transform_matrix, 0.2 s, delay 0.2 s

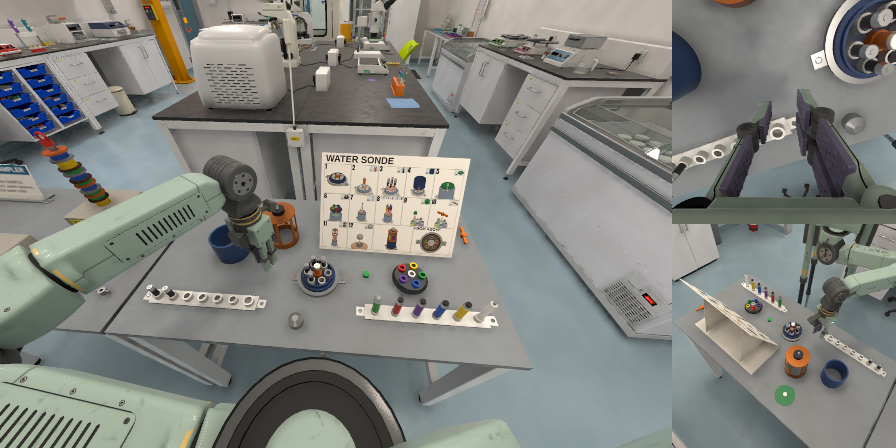R 615 79 106, -1 -1 -100, -64 -76 2, 26. Base. Camera 235 -20 581, 68 -17 -71, -24 -97 0
matrix: 0.764 -0.645 -0.012 0.615 -0.645 -0.764 -0.014 0.079 -0.001 0.018 -1.000 0.106; gripper: 0.026
base: 0.000 0.000 0.000

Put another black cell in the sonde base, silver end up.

matrix: 0.618 -0.786 -0.007 0.618 -0.786 -0.618 -0.004 0.185 -0.001 0.008 -1.000 0.103
